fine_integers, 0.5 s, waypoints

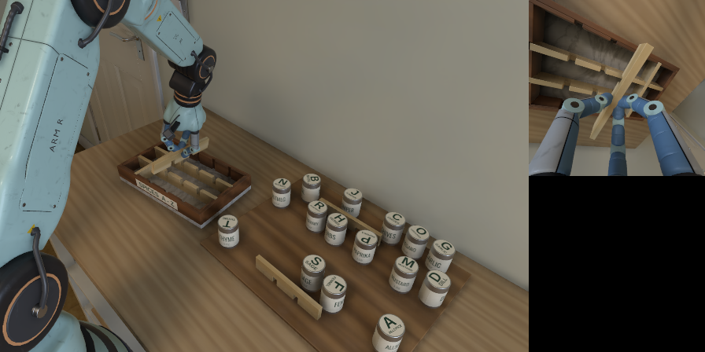R 438 314 122, -7 25 -97, -4 97 25, 3, tips 0 -15 146, 6 5 145, -4 5 145. Base. Camera 26 -410 678, 54 57 -62, 73 -69 1
43759,31369,12172,705,-30470,-3867,334,0,-1465,14637,620,500,14465,-376,517,14531,0,0,0

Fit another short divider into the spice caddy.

43696,34880,9743,2314,-30486,-4267,2674,0,1234,12936,-2145,-1222,11981,2317,-1367,11832,-3,3,0
